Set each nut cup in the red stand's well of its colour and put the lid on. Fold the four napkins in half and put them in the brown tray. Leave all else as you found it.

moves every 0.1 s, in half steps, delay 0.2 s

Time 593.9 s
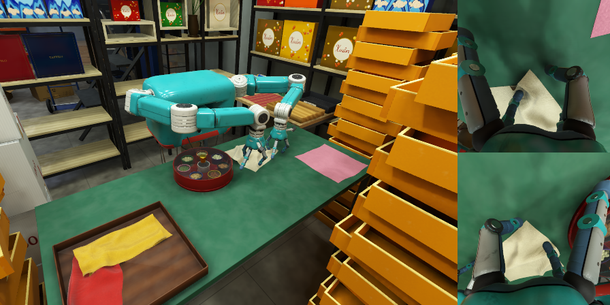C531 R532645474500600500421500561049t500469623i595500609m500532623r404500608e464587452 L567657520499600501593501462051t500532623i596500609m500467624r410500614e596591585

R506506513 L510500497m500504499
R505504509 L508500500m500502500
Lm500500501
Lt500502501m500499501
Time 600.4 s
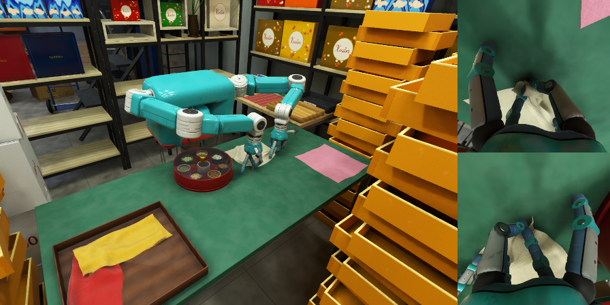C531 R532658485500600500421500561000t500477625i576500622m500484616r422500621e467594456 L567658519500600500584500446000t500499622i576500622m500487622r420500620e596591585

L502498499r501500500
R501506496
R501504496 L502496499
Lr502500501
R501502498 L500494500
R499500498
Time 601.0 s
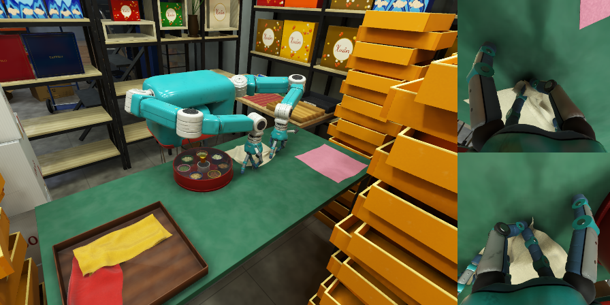C531 R532658485500600501421499561000t500477625i576500622m500484616r422500621e467594456 L567658519500600500584500446000t500500622i575500622m500487622r424500621e596591585

R499498498
L498496501
R499496498 L498494501
hold
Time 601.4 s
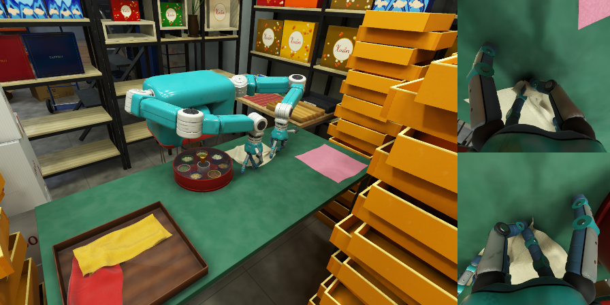C531 R532658485499600501421499561000t500477625i576500622m500484616r422500621e467594456 L567657519500600500584500446000t500500622i575500622m500487622r425500622e596591585

L501496502
R499496502
hold
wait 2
R500494500 L499494498
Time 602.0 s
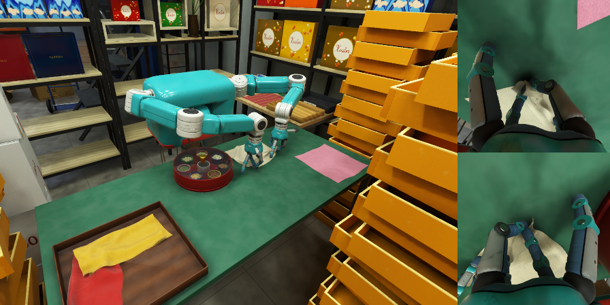C531 R532657484499600501421499561000t500477625i576500622m500484616r422500621e467593456 L567657519500600500584500446000t500500622i575500622m500487622r425500622e596590585

R500488500 L501488496
R501484498 L505484494
R501482498 L505484494
R501480498 L505484494
R500480500 L504484493
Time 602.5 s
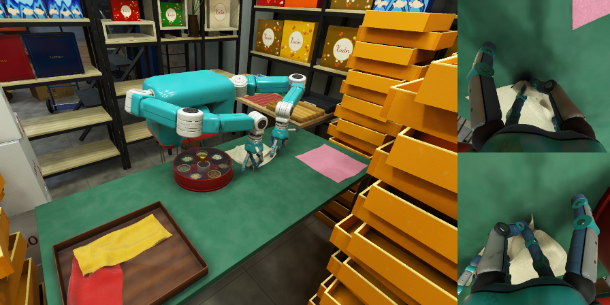C531 R532656484499600501421499561000t500477625i576500622m500484616r422500621e467592456 L568655518500600500584500446000t500500622i575500622m500487622r425500622e596590584

R500482500 L504484493
R500486500 L503486495
R500492500
Rm500477475 L500496500
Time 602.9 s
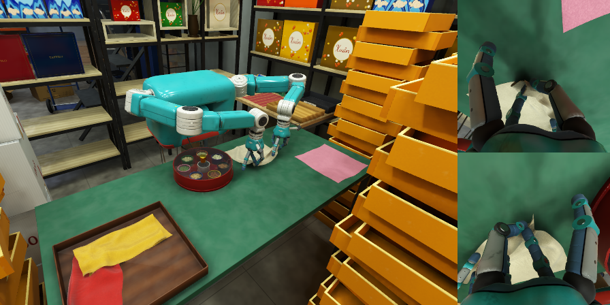C531 R533652484499600501421499561000t500477625i576500622m500484616r422500621e467590456 L569652516500600500584500446000t500500622i575500622m500487622r425500622e596589584

hold
hold
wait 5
R499492498500502500500 L501492498500502500500
R501484496499502498500 L504486493500504500500
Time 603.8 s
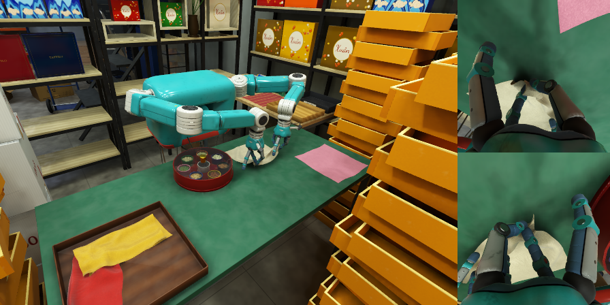C531 R533651483499600501421499561000t500477625i576500622m500484616r422500621e467590456 L569651516500600500584500446000t500500622i575500622m500487622r425500622e596589583

R502474491499504496500 L506478484499506498500e500486487
R501468489499504496500 L508474479499508498500
R502462485499504496500 L510470476500508500500
R504462484498504494500 L511468474500508500500
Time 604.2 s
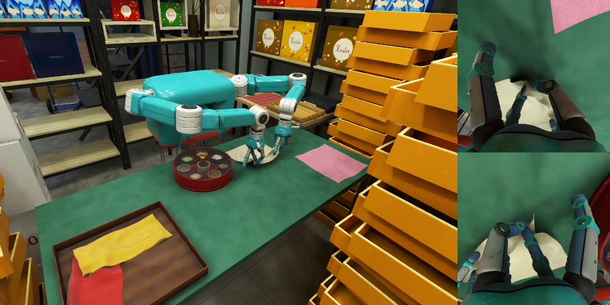C531 R533649482500600500422500563000t500477625i576500622m500484616r422500621e466589455 L570649514500600500583500444000t500500622i575500622m500487622r425500622e596587582

R504460484498504494500 L511466474500508500500
R504460484498506494500 L509466474500510500500
R504460484496506495500 L510466476498508499500
R504462484496504495500 L510466476497508497500
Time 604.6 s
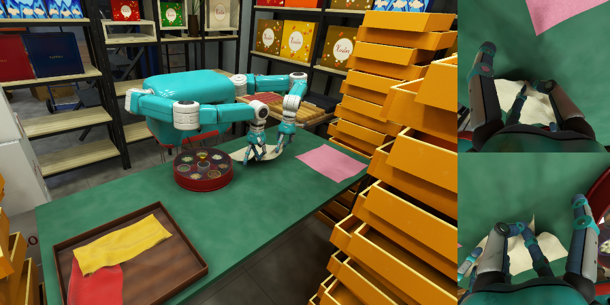C531 R534641479504600499424503565000t500477625i576500622m500484616r422500621e464584454 L573643508500600500579500439000t500500622i575500622m500487622r425500622e595585577

R506462484496504493500 L510466476497508497500
R505462482494504493500 L510466476495508497500
R506462484494504493500 L510466476495506497500
R504462484494504493500 L510466476497506497500
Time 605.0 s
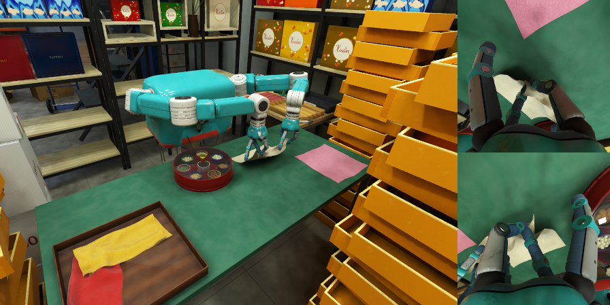C531 R535633475508600497427508568000t500477625i576500622m500484616r422500621e463580453 L575636503501600499575498434000t500500622i575500622m500487622r425500622e595583574

R503460482494504493500 L510466476496506495500
R506462484494504493500 L510466476494508495500
R506462486493504492500 L508466479495508497500
R506460484493504492500 L510464476495506497500
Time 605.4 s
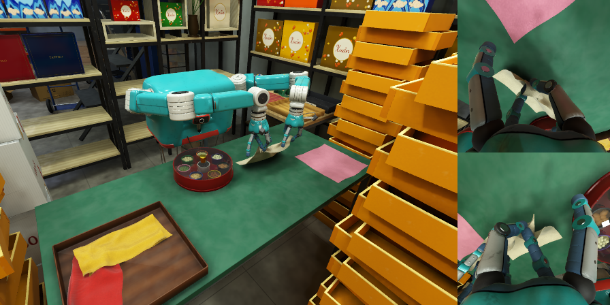C531 R536626471513599492429515569000t500477625i576500622m500484616r422500621e461575452 L577629497504600496572494430000t500500622i575500622m500487622r425500622e594581570

R505462482494504493500 L510466476496506495500
R506462484494504493500 L510466476496508495500
R506462484494504493500 L510466478494506495500
R507462483496502493500 L510464478493504496500
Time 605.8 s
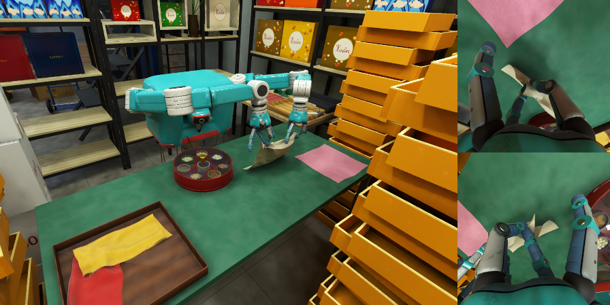C531 R538618467518598487432522570000t500477625i576500622m500484616r422500621e460571452 L580622492506600492568490427000t500500622i575500622m500487622r425500622e593579567

R507464483495502491500 L511464480494504495500
R509464483493502492500 L511464480494504495500
R509464483493502492500 L511464480492504494500
R509462483493502492500 L513464479492502494500
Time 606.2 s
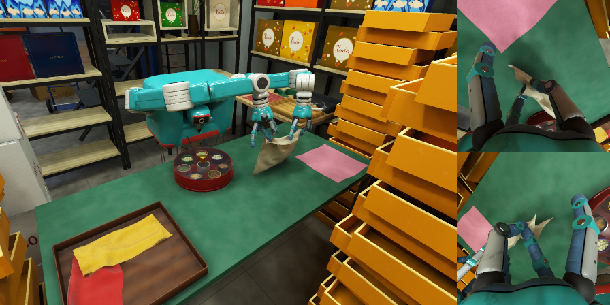C531 R540610463523596483435528571000t500477625i576500622m500484616r422500621e458567453 L582615487509599488564485425000t500500622i575500622m500487622r425500622e591576563

R509462481493504492500 L513464479494502493500
R511466480494504493500 L510466478494504493500
R510466484494502493500 L511466480494504493500
R508466485494502493500 L509466483494502495500
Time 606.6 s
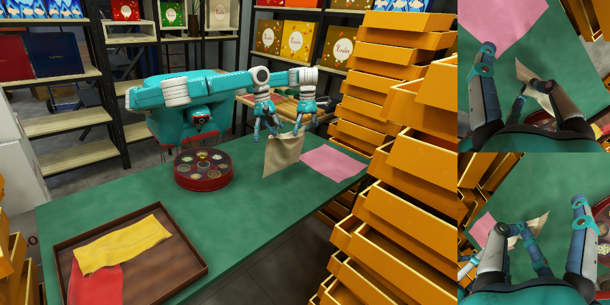C531 R542603458528593478439535571000t500477625i576500622m500482615r422500621e458564454 L585608482512598483562479424000t500500622i575500622m500487622r425500622e590574561

R506472486496502493500t500530480m500482479 L508470485494502495500
R507474488496502495500 L508476485494502495500
R506478492496502495500t500506499i521500487m500517511r482500487 L507480489495502497500
R505482494t500508499m500519511 L504482493497502497500
